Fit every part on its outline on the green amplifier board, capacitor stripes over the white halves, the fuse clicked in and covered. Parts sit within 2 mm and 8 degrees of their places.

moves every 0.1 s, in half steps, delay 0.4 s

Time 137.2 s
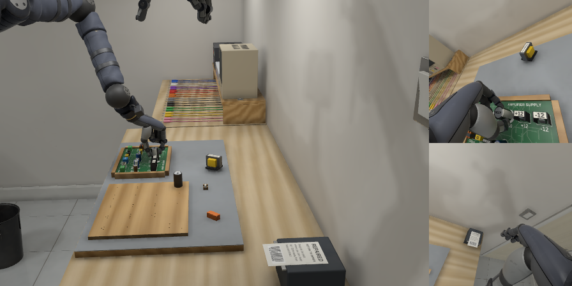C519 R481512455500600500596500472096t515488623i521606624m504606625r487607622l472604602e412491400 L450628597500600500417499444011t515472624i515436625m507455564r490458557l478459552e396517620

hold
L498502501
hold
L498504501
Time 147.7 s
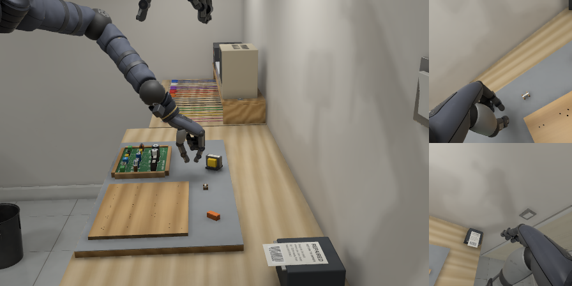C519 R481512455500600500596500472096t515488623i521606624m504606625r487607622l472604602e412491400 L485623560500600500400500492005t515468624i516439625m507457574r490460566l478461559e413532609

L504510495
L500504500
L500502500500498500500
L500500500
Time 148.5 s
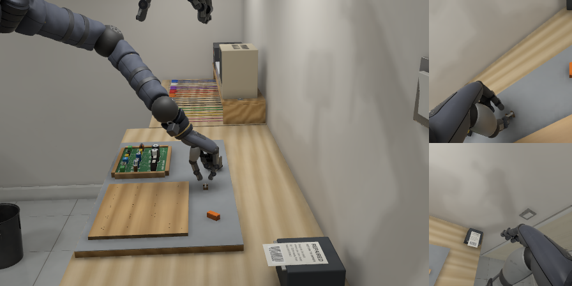C519 R481512455500600500596500472096t515488623i521606624m504606625r487607622l472604602e412491400 L491630551500600500400500491006t515468624i515438625m507457574r490460566l479461560e420541601

L499522498
L499524498t500496500i501504500
L501520498t500495500i501505500
L500512500
L500506500t500497499i500503499
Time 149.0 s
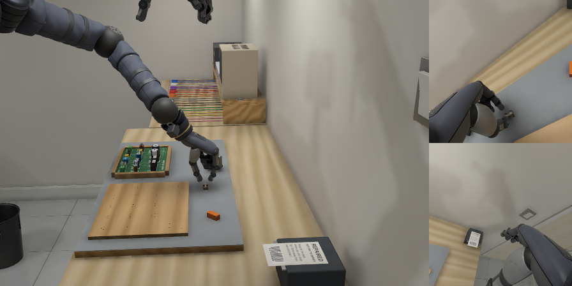C519 R481512455500600500596500472096t515488623i521606624m504606625r487607622l472604602e412491400 L491632550500600500400500491006t515468624i515438625m507457574r490460566l479461560e420542600

Lt500496499i500504499m500500497r500500498l500500498
Lt500497499i500503499r500500497
Lm500500497r500500497l500500497
Li500503499m500500497r500500497
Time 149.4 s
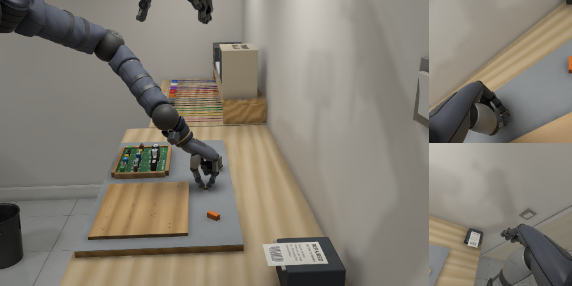C519 R481512455500600500596500472096t515488623i521606624m504606625r487607622l472604602e412491400 L491635550500600500400500491000t515464624i516443625m506457574r490460566l479461560e420544599

Lr500499498l500499498
Lt501497499r500499498
Lm500500499
hold
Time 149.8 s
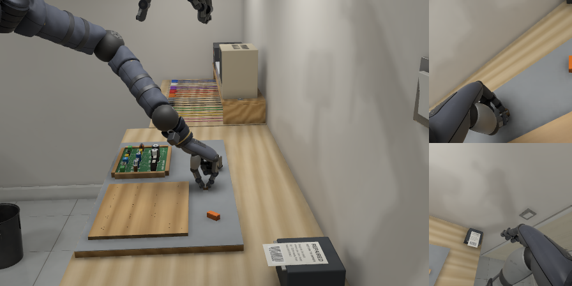C519 R481512455500600500596500472096t515488623i521606624m504606625r487607622l472604602e412491400 L491636550500600500400500491000t515463624i516444625m507457571r490460563l479461557e420544599

L500498500
L500496500
L501494498
L501492498
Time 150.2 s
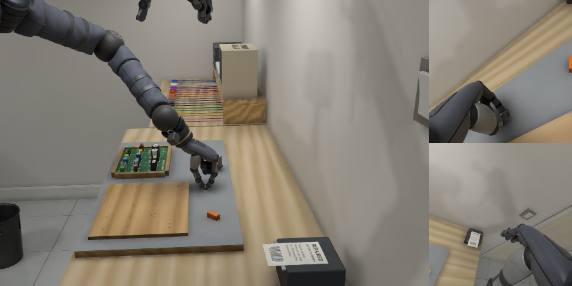C519 R481512455500600500596500472096t515488623i521606624m504606625r487607622l472604602e412491400 L491636550500600500400500491000t515463624i516445625m507456569r490459561l478460555e420544599

L498490499
L498482501
L494468506
L478442523
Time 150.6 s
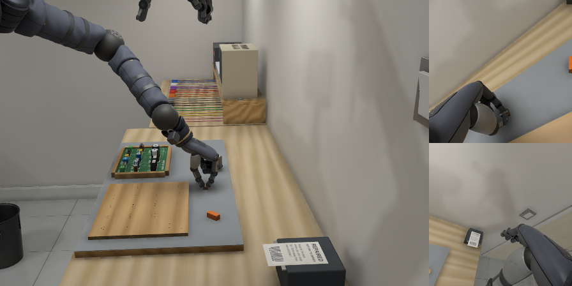C519 R481512455500600500596500472096t515488623i521606624m504606625r487607622l472604602e412491400 L491635550500600500400500491000t515462624i516445625m507456568r490459561l478460555e420544599

L461424540502500499500
L440438559504500499500
L426464571504500501500
L420486578504500501500t500497499l501500499
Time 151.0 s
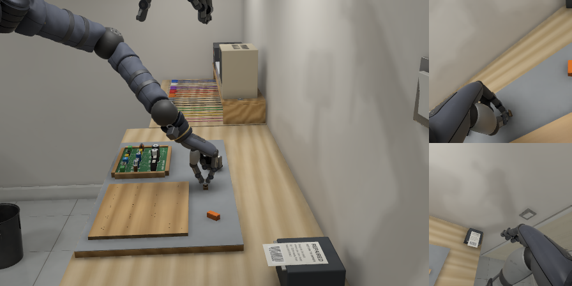C519 R481512455500600500596500472096t515488623i521606624m504606625r487607622l472604602e412491400 L490629551500600500400500491000t515462624i516445625m507456568r490459561l478460555e418539603

L422498578506500502500t500496499i501503499m500500499
L422502577506502502500t500497499r500499499
L423500575504502501500t500498500i500502500
L420500576504500501500
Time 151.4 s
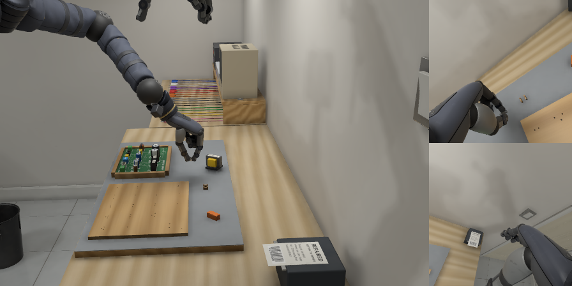C519 R481512455500600500596500472096t515488623i521606624m504606625r487607622l472604602e412491400 L477618564500600503400501490000t515462624i516445625m507456568r490459561l478460555e406526615

L420500578506500500500i500502499
L420500578t500497500i501504499
L420502576504500501500t500496499r500501501e460452507
L422506577506500502500i500503499
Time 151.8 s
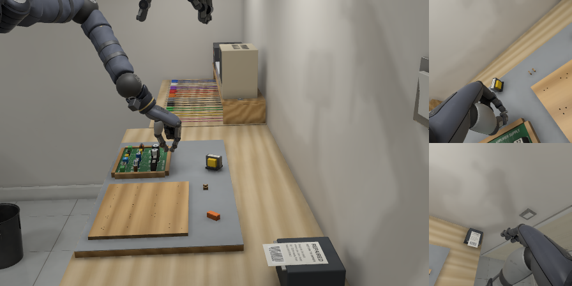C519 R481512455500600500596500472096t515488623i521606624m504606625r487607622l472604602e412491400 L460618581500600507400500491000t515462624i516445625m507456568r490458560l479460554e395513621

L425510573i500504499
L431526569504500501500
L443540558504500501500i501503499m500500501
L461546538t500498499l500500501
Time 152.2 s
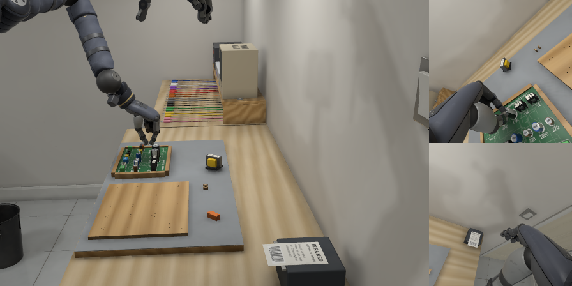C519 R481512455500600500596500472096t515488623i521606624m504606625r487607622l472604602e412491400 L442618598500599510400501491000t515462624i517445625m507456568r490459560l479460554e387502622

L477546522502500501500i500502499m500500502r500500501
L491532510t501498500l500500502
L497516503t501496499i500504499l500500501
L498506499
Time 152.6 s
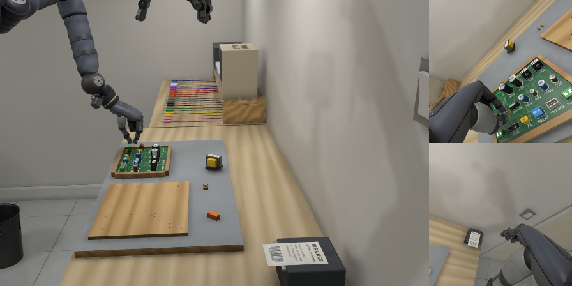C519 R481512455500600500596500472096t515488623i521606624m504606625r487607622l472604602e412491400 L428624612499599513400501491000t515462624i517445625m507456568r490459561l479460554e386503623

Lm500500499l500500499
Lr500500499
Li500503499
L502500501500498500500t500498499i500502499
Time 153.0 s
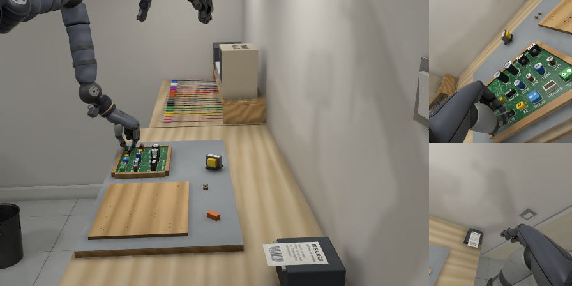C519 R481512455500600500596500472096t515488623i521606624m504606625r487607622l472604602e412491400 L426630614499599513400500491000t515462624i516445625m507456570r490459562l479460556e388506622

L500502500498494499500t500498500m500500501r500500501l501500501
L498504499496490499500i500501500m500500502
L496504501t501495499i501504499m500500501
L498504499m500500499
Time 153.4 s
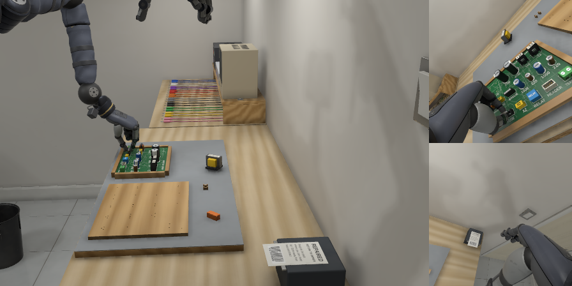C519 R481512455500600500596500472096t515488623i521606624m504606625r487607622l472604602e412491400 L426631614499599514400500491000t515462624i516445625m507456569r490459561l478460555e388506622

L499502496t500497499l500500499
Li500503499
L499500496t500498499m500500501l500501500
Li500502499l500500501
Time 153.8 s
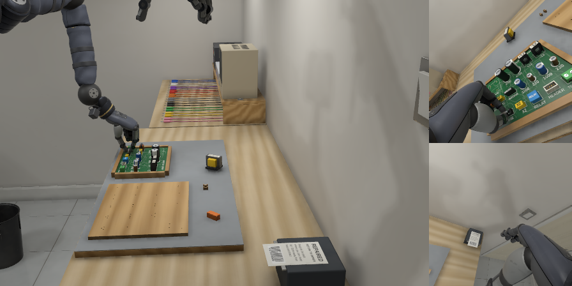C519 R481512455500600500596500472096t515488623i521606624m504606625r487607622l472604602e412491400 L426631614499599512401501486000t515462624i517445626m507456570r490459562l479460556e389507622

Lm500500502r500500501
Ll500500501
L500500500498498499500t500499500i500501500
L501502504484498497500m500500499
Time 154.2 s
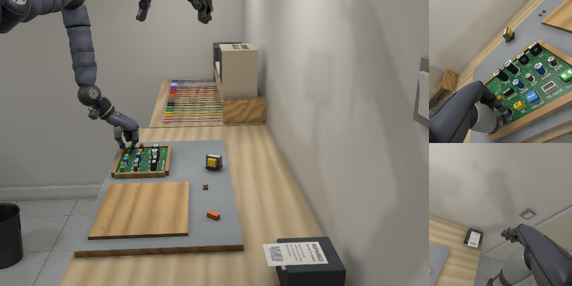C519 R481512455500600500596500472096t515488623i521606624m504606625r487607622l472604602e412491400 L426632613499599512401501487000t515462624i516445625m507456570r490459562l479461556e389508622

L500504506473500498500t500501500i500499500r500500499l500500499
L498504506479500500500t500502500i500498500
Lt500504500i499496500
Lt500503500
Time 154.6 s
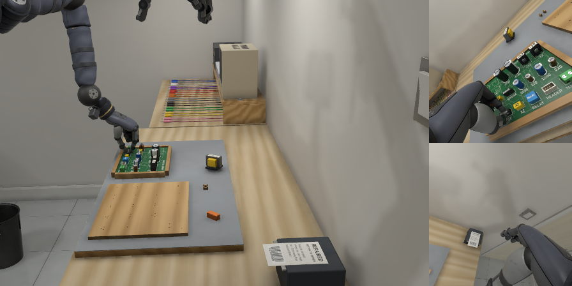C519 R481512455500600500596500472096t515488623i521606624m504606625r487607622l472604602e412491400 L426632613500600507401501486000t514463624i516445626m507456571r490459563l478461557e389507622

Li500498500
L501494498502500499500i500498500m500500502r500500502l500500502
L500490500504500499500t501495500i501504500m499500504r500501504l501500504
L502486501
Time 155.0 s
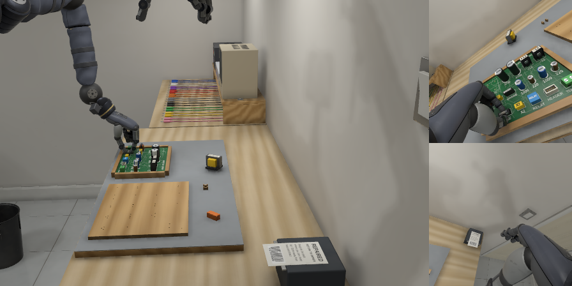C519 R481512455500600500596500472096t515488623i521606624m504606625r487607622l472604602e412491400 L426632613500600498401500486002t514466624i516441625m507456570r491459562l478460556e388507622

L502486499t500495500i500505500
L506488500t500496500i500505500m500500501
L511494499t500496500i500505500
L509500499t500499500i500503499
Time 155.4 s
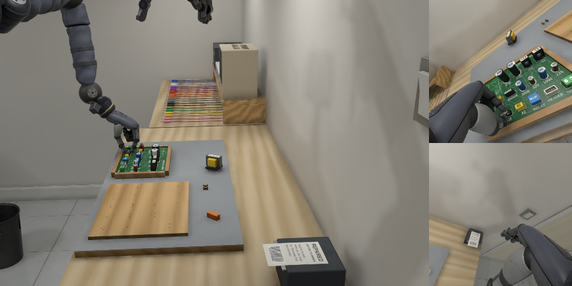C519 R481512455500600500596500472096t515488623i521606624m504606625r487607622l472604602e412491400 L426631613500600500401500486000t515463624i516444626m506456573r491460565l479461559e388506622

L504504499t500494498i501508498m500500499r499499499l500500499
L500508500i501506498m500500497r500500497l500500497
L498508499r500500497
L498508499t501495499m500500497r500500497l500500497
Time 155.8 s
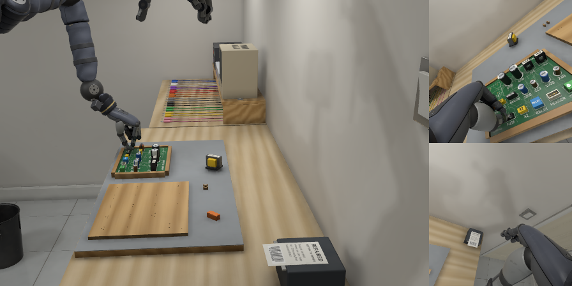C519 R481512455500600500596500472096t515488623i521606624m504606625r487607622l472604602e412491400 L428629613500600500401500486000t515460625i516447626m506457574r491460566l479461560e387505623

L500512500t501493498i501507498m500500497r500499498
L502518501t501490496i502511496m500500497r500499498l500499498
L502524501i502512496m500500497r500499498l500499498
Lt502489496i503512495m500500497r500499498l500499498
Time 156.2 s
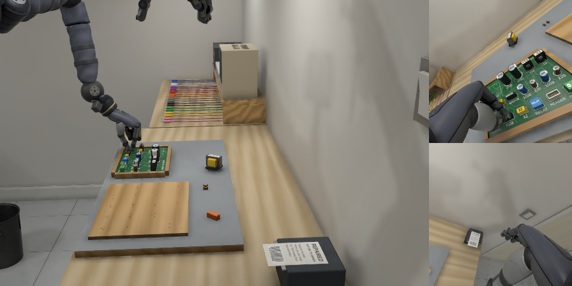C519 R481512455500600500596500472096t515488623i521606624m504606625r487607622l472604602e412491400 L427630613500600500401500486000t514459624i516448626m506456571r490460562l479460556e388506623

L501520502t503488496i503513495m500500497r500499497l500499498
Lt503488495i502513494m500500497l500499498
Li500513494m500499498r499499498l500499498
Lm500499498r499499498
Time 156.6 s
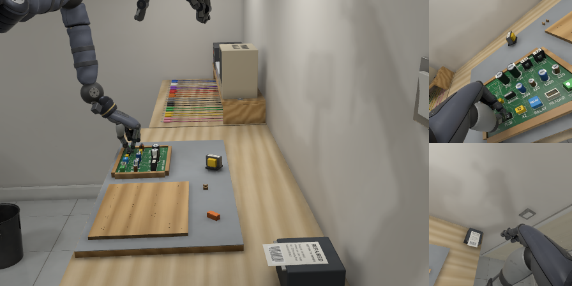C519 R480512454500600500596500472096t515488623i521606624m504606625r487607622l472604602e412491400 L427631613501600500401501486000t513458623i517449626m506456567r490459560l478459554e389507622

L504526501t502488496i500514494
L503530503r500499499
L503532503l500500499
Lt504487496
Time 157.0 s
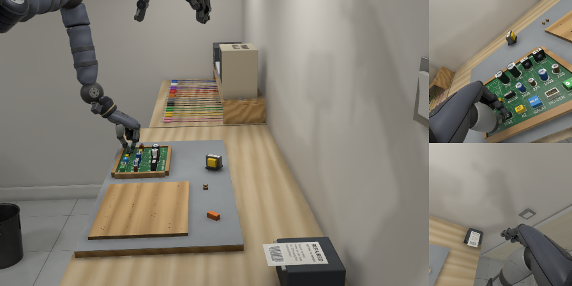C519 R480512454500600500596500472096t515488623i521606624m504606625r487607622l472604602e412491400 L427631613500600500401500486000t514458623i519449625m506455564r490458557l478458552e388507622

L505530506
Lt503492498i502509497
Lt503495499i501506498m500500502r500501502l501501502
Lm500500503r500501503l501501503
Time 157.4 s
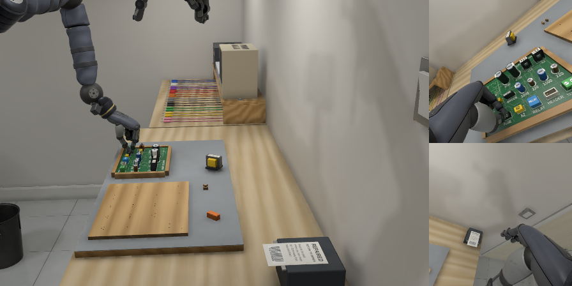C519 R480512453500600500596500472096t515488623i521606624m504606625r487607622l472604602e412491400 L427632613501600501401501485000t513457623i517450625m506455563r490457556l478458551e389508622

L505526506t503494499i501509497r500501503
L505510506t503493498i501510496
L505492506t503492498
L503482503t503497499i501504498m500501502r500501501l501501501
L499474502t502507500i499493500m500501505r500502503l501501504
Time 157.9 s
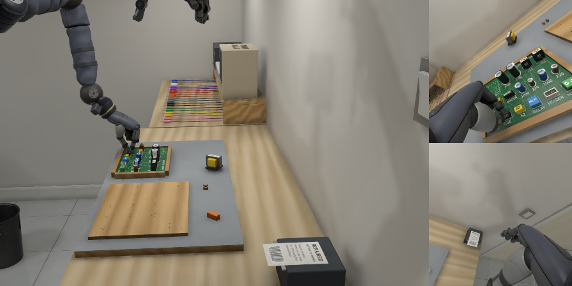C519 R480512453500600500596500472096t515488623i521606624m504606625r487607622l472604602e412491400 L427632612501600500401501485000t513457623i517448626m506455566r490458558l478459553e389508622

L497468497t503514501i499486500m500500506r500501503l500500503
L497464497t502514501i498486500m500500506l500500503
L500470500i499491500r500500502
L501480502r500500502
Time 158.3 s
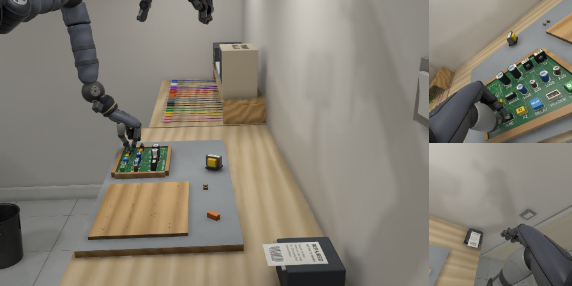C519 R482512455500600500596500472096t515488623i521606624m504606625r487607622l472604602e412491400 L428629613500600500401500486000t512458623i517448625m506456567r490459560l479460554e387504623

L502488501t500501500r500500502l500501501
L501492498r500500502
Ll500501501
hold
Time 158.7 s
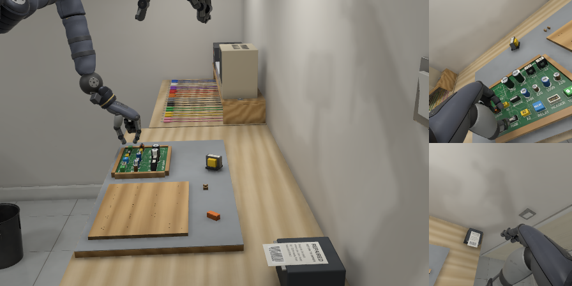C519 R481512454500600500596500472096t515488623i521606624m504606625r487607622l472604602e412491400 L428622613500600500401500486012t515472624i515434625m506456574r490460564l479460558e383499623

hold
hold
hold
hold
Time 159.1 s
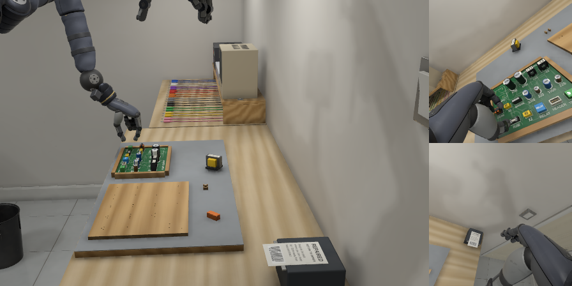C519 R481512455500600500596500472096t515488623i521606624m504606625r487607622l472604602e412491400 L428621613500600500401500486013t515473624i515434625m506456575r490460566l478461559e382498622

L505500491
L515498477500496500500
L532500451500490500500
L548500427500486500500
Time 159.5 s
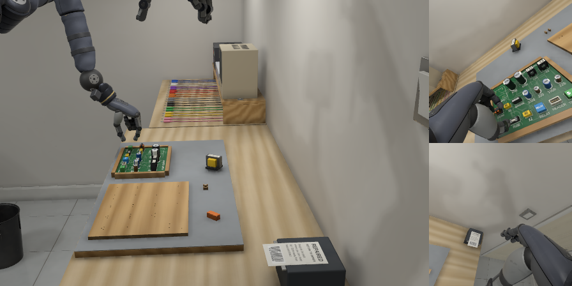C519 R481512455500600500596500472096t515488623i521606624m504606625r487607622l472604602e412491400 L428621613500600500401500486013t515473624i515434625m506456575r490460566l478461559e382498622

L556500413500484500500
L558500407500482500500
L556502406500482500500
L558500407499482502500
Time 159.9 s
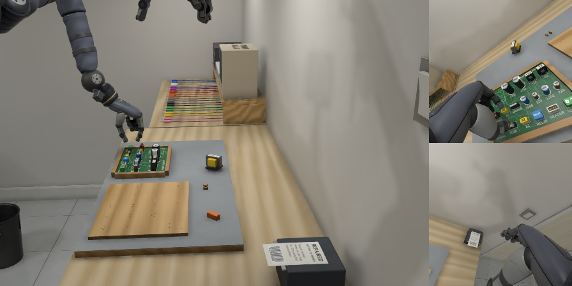C519 R481512455500600500596500472096t515488623i521606624m504606625r487607622l472604602e412491400 L433621606501600500402500481013t515473624i515434625m506456575r490460566l478461559e386501622

L560500407500482500500
L560500406500482500500
L560500406502482501500
L560500407502482501500e569574452
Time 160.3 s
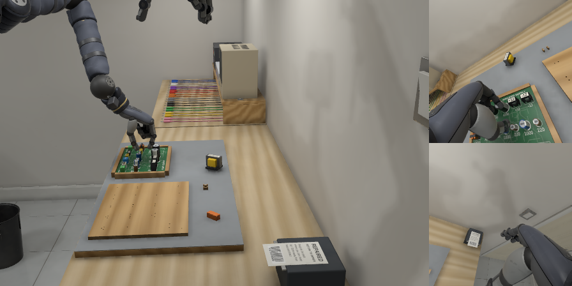C519 R481512455500600500596500472096t515488623i521606624m504606625r487607622l472604602e412491400 L445621586500600500405500468013t515473624i515434625m506456575r490460566l478461559e394513621

L560500407500482500500e572568443
L560500406501482498500e570564436
L558500407500482500500
L560498407500482500500
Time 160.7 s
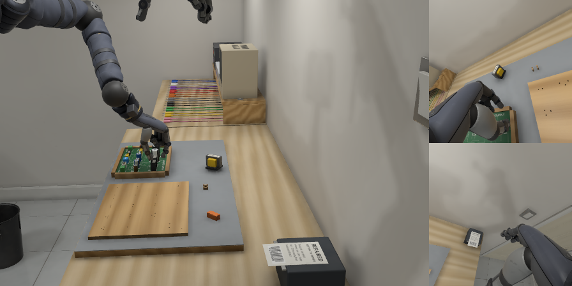C519 R481512455500600500596500472096t515488623i521606624m504606625r487607622l472604602e412491400 L458621566500600500410500456013t515473624i515434625m506456575r490460566l478461559e407530613

L560500407500482500500
L560500406501482498500
L560502407501482498500e554538399
L558508407500484500500e549530394
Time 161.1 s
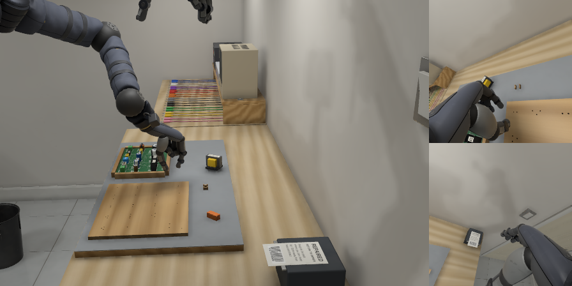C519 R481512455500600500596500472096t515488623i521606624m504606625r487607622l472604602e412490400 L471621546499600500417500444013t515473624i515434625m506456575r490460566l478461559e422543598

L557518411500484500500e540526391
L552526418501484498500e530524390
L541532433501488498500
L531532453499492498500
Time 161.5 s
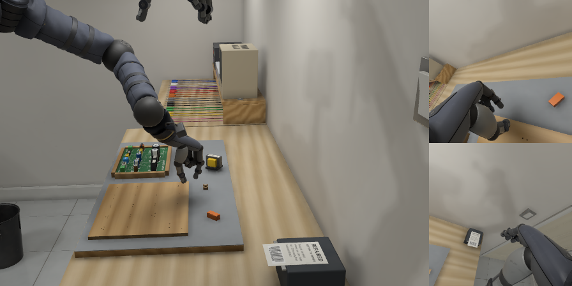C519 R481512455500600500596500472096t515488623i521606624m504606625r487607622l472604602e412491400 L485621526500600500426500433013t515473624i515434625m506456575r490460566l478461559e434552576

L518522476498494499500
L507512492
L501504498
L500502500501500498500
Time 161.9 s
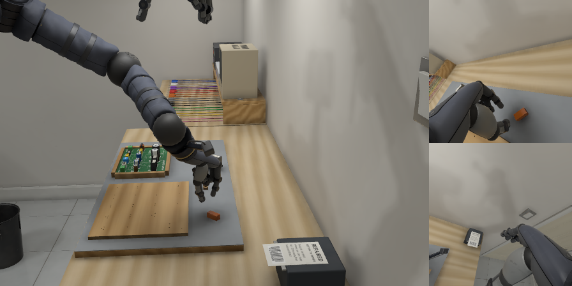C519 R481512454500600500596500472096t515488623i521606624m504606625r487607622l472604602e412491400 L495627509499600500433500426013t515473624i515434625m506456575r490460566l478461559e438556556

hold
hold
L498506501
L499514502
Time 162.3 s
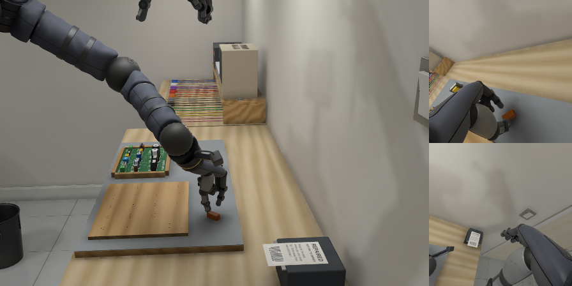C519 R481512455500600500596500472096t515488623i521606624m504606625r487607622l472604602e412491400 L497630507500600500434500425013t515473624i515434625m506456575r490460566l478461559e438557553

L500522500
L500524500t500496500i500503500
L500520500t500495500i500504500
L500512500i500504500
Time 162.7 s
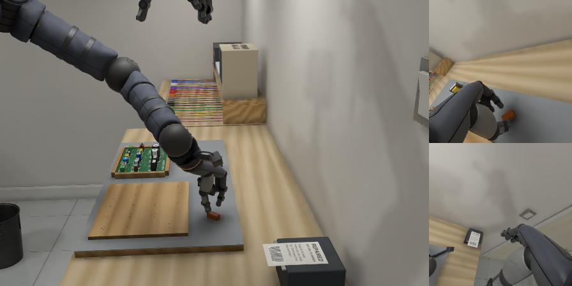C519 R481512455500600500596500472096t515488623i521606624m504606625r487607622l472604602e412491400 L497631507500600500434500425013t515473624i515434625m506456575r490460566l478461559e438558553

L500506500t500496500i500504500
Lt500496500i500504500
Lt500496500i500504500
L498498499t500499500i500501500
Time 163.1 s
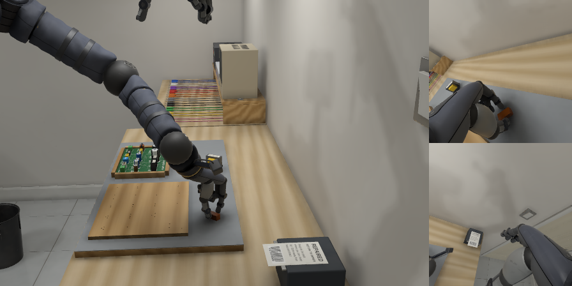C519 R481512455500600500596500472096t515488623i521606624m504606625r487607622l472604602e412491400 L497635507500600500434500425008t515469624i515437625m506456574r490460566l478461559e437559551

L498488501t501496498i501505498m500500498r500500499l501500499
L496472507500502500500t500494498i501507498m500500497r500500497l501500497
L484446524502506499500t500493498i501507498m500500497
L469432547504510499500m500500497r500500497l501500497e502468582
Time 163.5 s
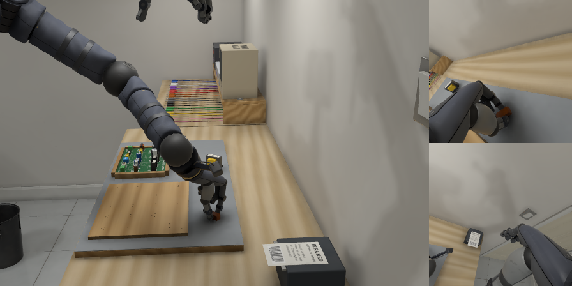C519 R481512455500600500596500472096t515488623i521606624m504606625r487607622l472604602e412491400 L497636507500600500434500425004t515466625i515440626m506456574r490460566l478461559e437559551

L454446569505516497500t501493498m500500497r500500497e492468602
L441472584507520498500m500500497l500500498e475474608
L435492591507520498500m500500497r500500497l500499498e463476606
L436498591507520496500
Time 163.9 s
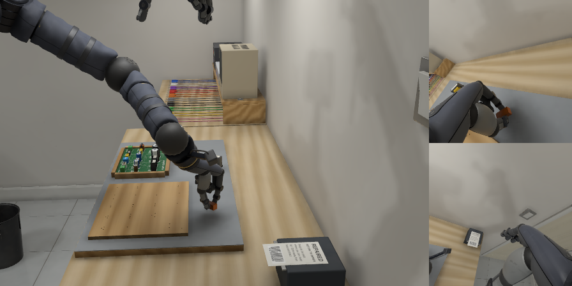C519 R481512455500600500596500472096t515488623i521606624m504606625r487607622l472604602e412491400 L492624514501600502430502429003t515466624i516441625m506456571r490460562l479461556e437555561

L436500591507522496500m500500497r500499498l500499499
L436500591507522496500
L436502591506520495500
L436502591506520495500m500500499r499499499l500499499
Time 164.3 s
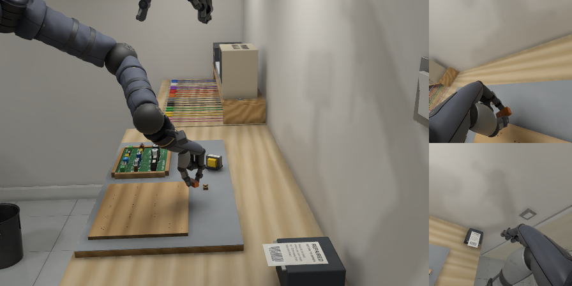C519 R481512455500600500596500472096t515488623i521606624m504606625r487607622l472604602e412491400 L480622531505600506421508439003t515466624i516441625m506456568r490460559l479460554e430550584

L436500591506520495500
L437500589506520495500
L437500589506520494500
L436500591506522494500
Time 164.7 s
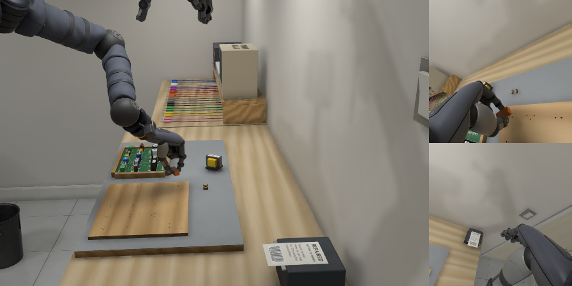C519 R481512455500600500596500472096t515488623i521606624m504606625r487607622l472604602e412491400 L467622551510599510413513453003t515466624i516441625m506456565r490459558l479460553e417541603

L436500591506522494500
L436500591504520493500
L436502591504520493500
L436502591504520493500
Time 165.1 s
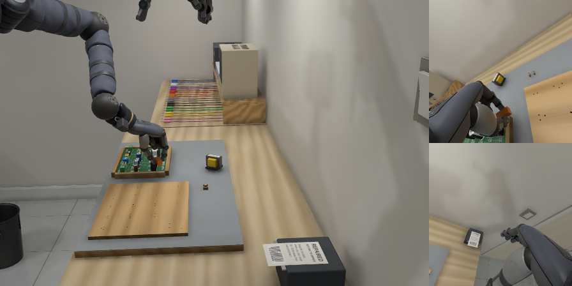C519 R481512455500600500596500472096t515488623i521606624m504606625r487607622l472604602e412491400 L453622571516598513407519468003t515466624i516441625m506456565r490458558l478459552e403528616

L436500591504520493500
L439500590502520492500
L446502582502520494500
L454504569504516495500
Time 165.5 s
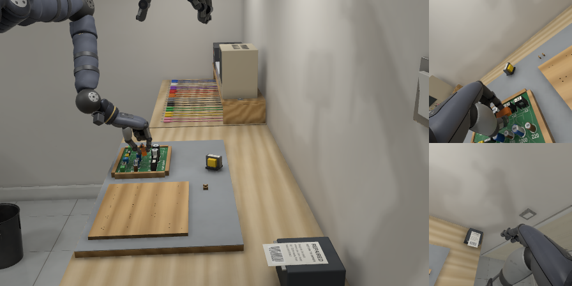C519 R481512455500600500596500472096t515488623i521606624m504606625r487607622l472604602e412491400 L438622593524596513405526485003t515466624i516441625m506456565r490458558l478459552e394514621

L466512548501512496500
L479520529501506498500
L490522512501502498500
L499520502
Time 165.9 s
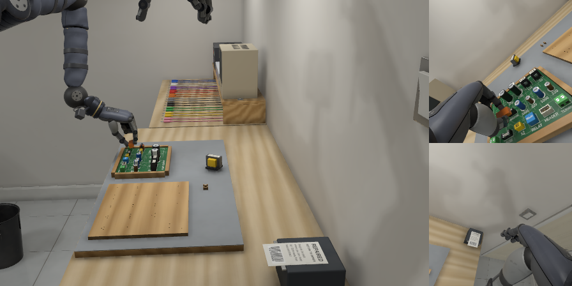C519 R481512455500600500596500472096t515488623i521606624m504606625r487607622l472604602e412491400 L427623608529595512404529497003t515466624i516441625m506456565r490458558l478459552e391508622

L500516500
L500508500
hold
L500500500
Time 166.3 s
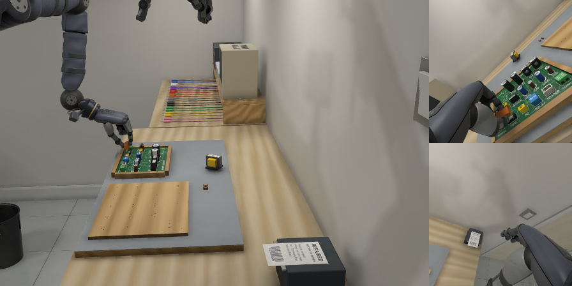C519 R481512455500600500596500472096t515488623i521606624m504606625r487607622l472604602e412491400 L425627612531595511405531500003t515466624i516441625m506456565r490458558l478459552e392512622

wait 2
L500506500501498498500
L498510499500498494500
L498510499499498496500
L500506500
